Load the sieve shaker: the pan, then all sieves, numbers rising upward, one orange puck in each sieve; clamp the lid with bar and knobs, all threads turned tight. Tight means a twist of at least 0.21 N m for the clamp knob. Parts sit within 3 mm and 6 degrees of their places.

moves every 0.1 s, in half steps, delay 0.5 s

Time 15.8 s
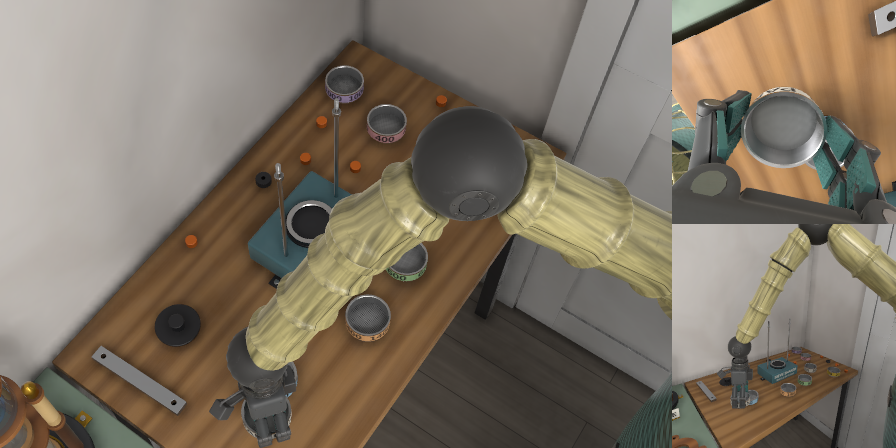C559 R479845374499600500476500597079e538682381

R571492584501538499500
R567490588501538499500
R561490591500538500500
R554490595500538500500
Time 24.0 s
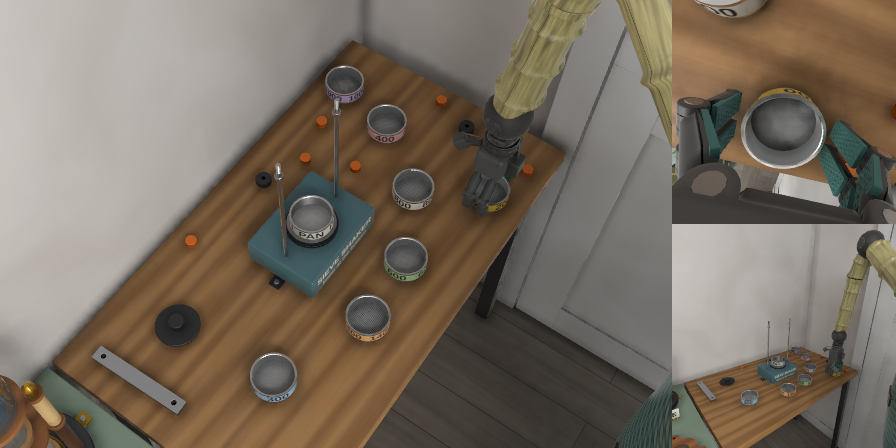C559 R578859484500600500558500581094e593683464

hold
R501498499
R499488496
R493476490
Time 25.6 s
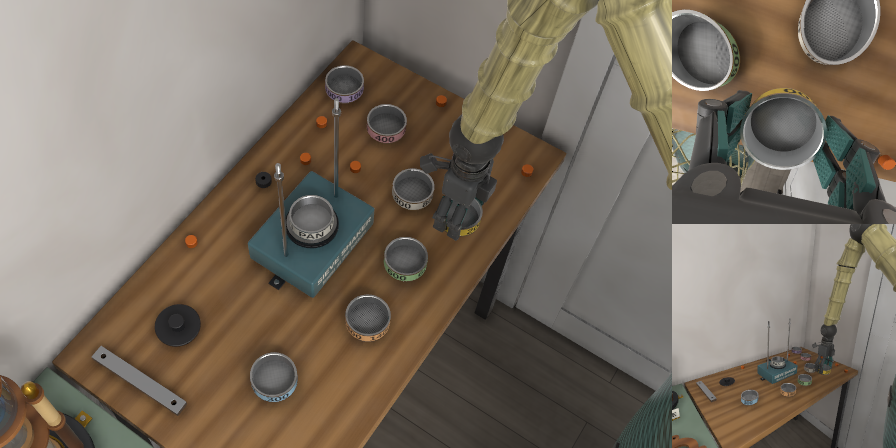C559 R557845460500600500558500581078e578670440

R406474482
R404476500
R405480519
R404482533
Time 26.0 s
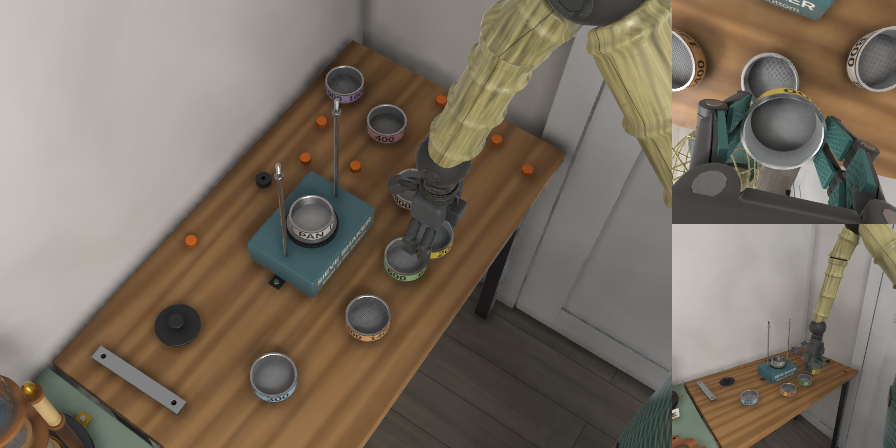C559 R542838446501600500558500581078e571665424

R407486544
R412488547
R418490547
R427492545
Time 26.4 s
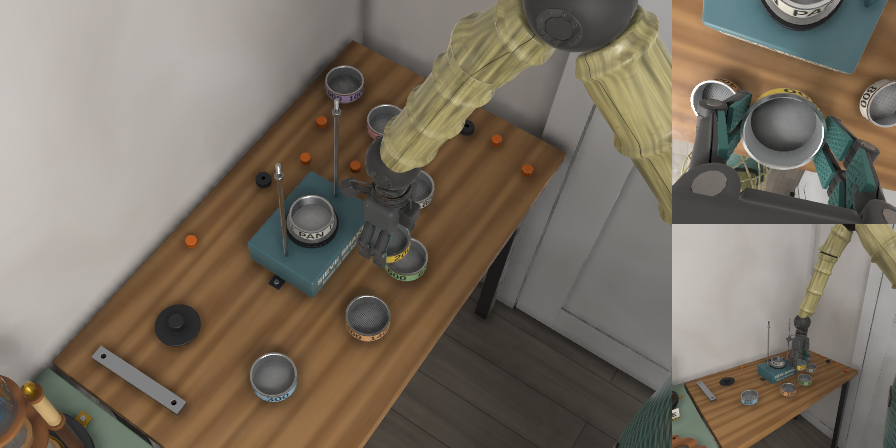C559 R521833445501600500558500581078e565667418

R444496537
R464500526
R484500512
R497500503
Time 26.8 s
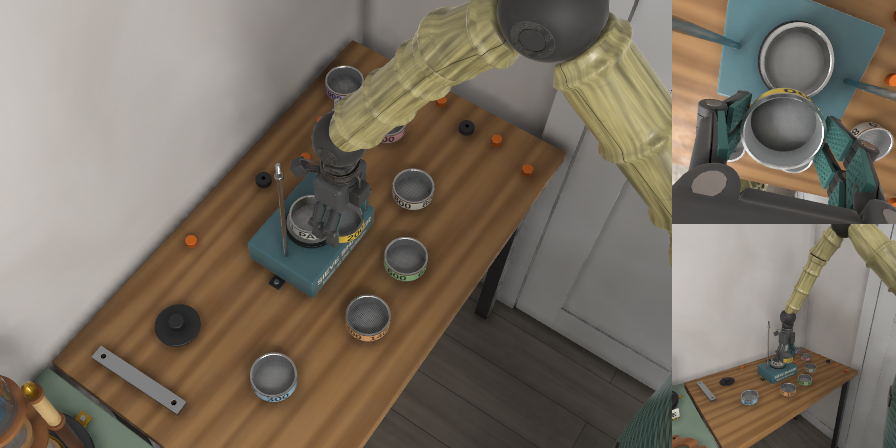C559 R502831455501600499558500581078e559673420

hold
hold
hold
R499508499
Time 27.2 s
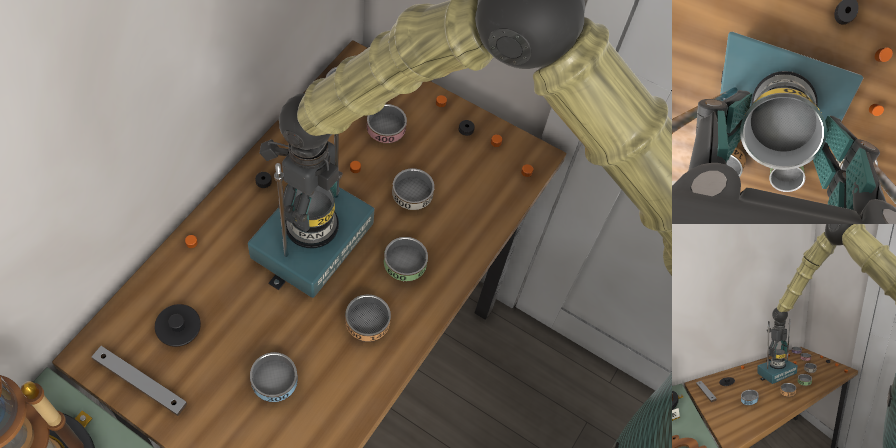C559 R493831460501600499558500581078e556677423

R497518500
R499522501
R499516501501500501500
R500510500
R500506497
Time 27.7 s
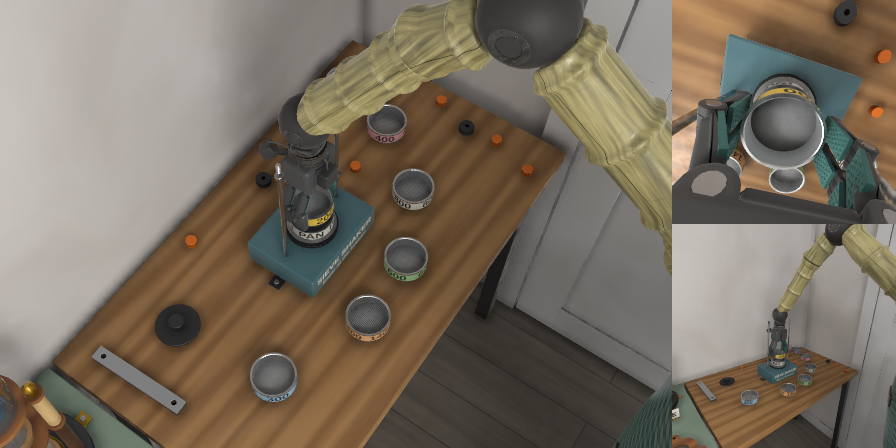C559 R493831461500600500558500581078e555678423

hold
R500502500
hold
hold
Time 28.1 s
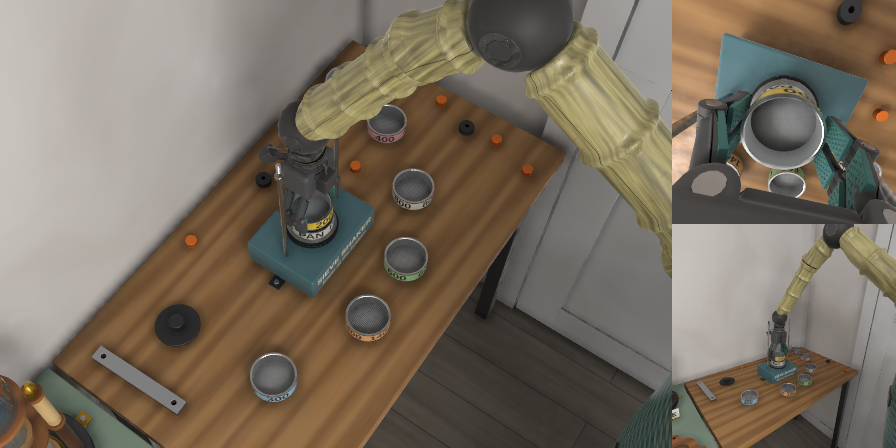C559 R492835461500600500558500581078e554680424

R500500500500500500511
hold
hold
hold
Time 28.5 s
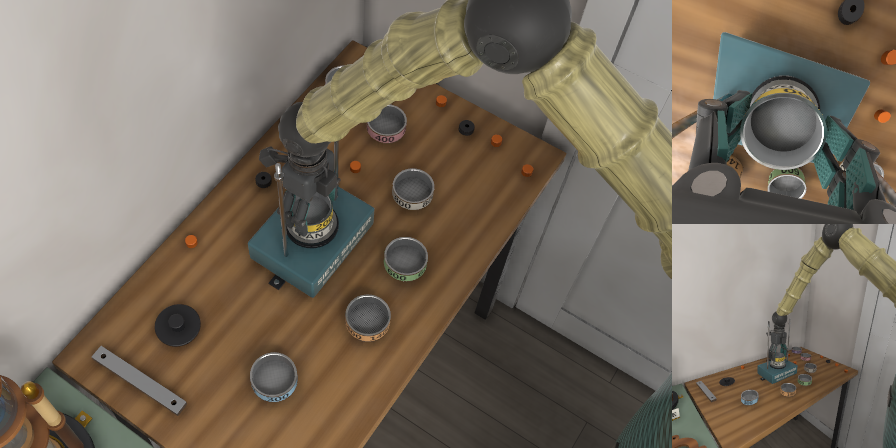C559 R492836461500600500558500581078e553681424

R500496497
R501484499
R500470500
R491466505
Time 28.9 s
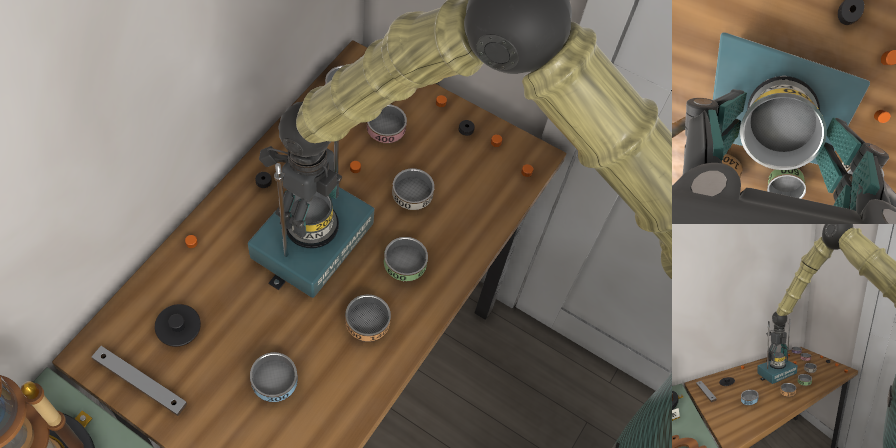C559 R492836461500600500558500581089e553681424

R480474514500500500490
R459482533
R442490549500500500469
R429496565
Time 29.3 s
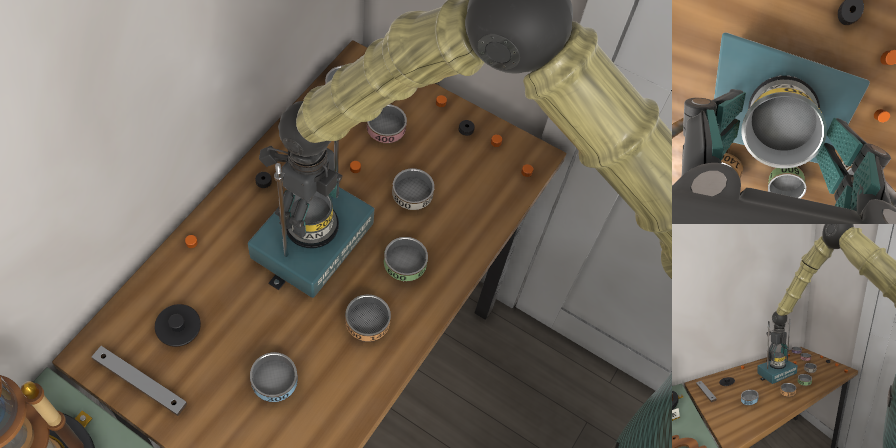C559 R492834461500600500558500581089e555679423

R427502572500500500475
R441508572
R460512568501500501493
R488516561
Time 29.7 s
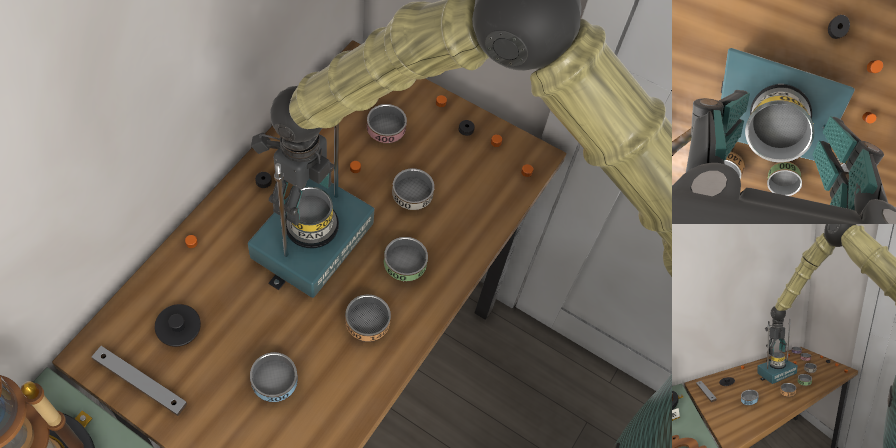C559 R486828466500600500558500581076e554681425

R516518551
R548524545
R571528540
R587530534
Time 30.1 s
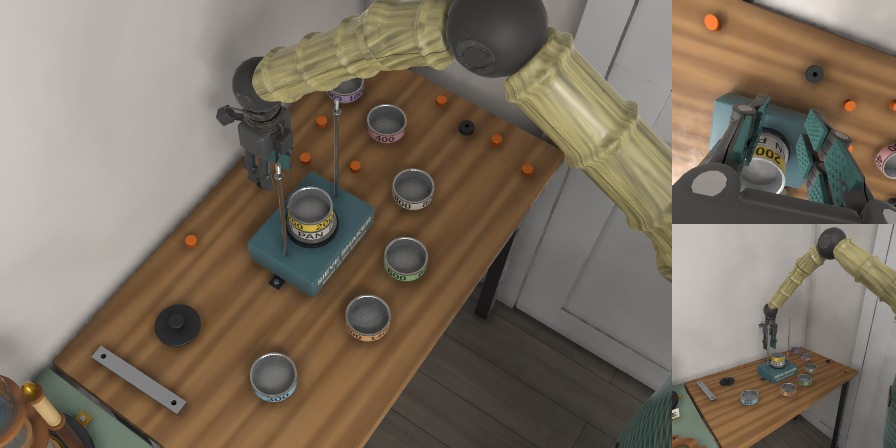C559 R472829481500600499558500581040e548694433

R594530527
R597530521
R596530520
R591532518
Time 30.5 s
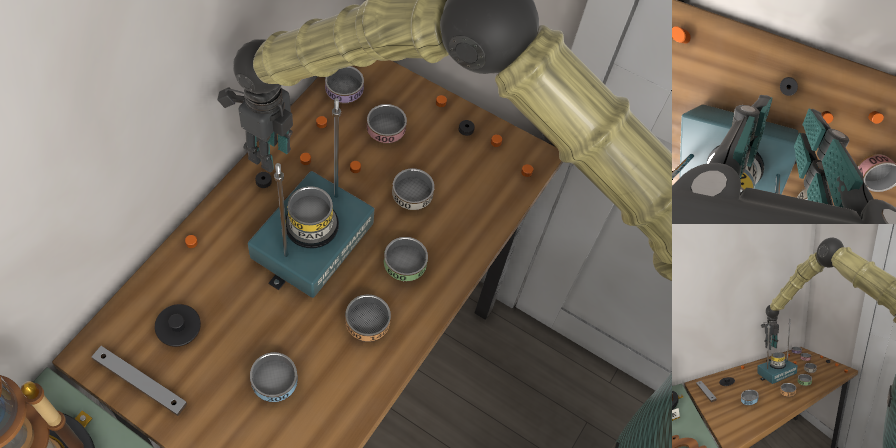C559 R478834492500600500559500581039e552696441

R583536512
R558534509
R531530504
R514518500500500497500
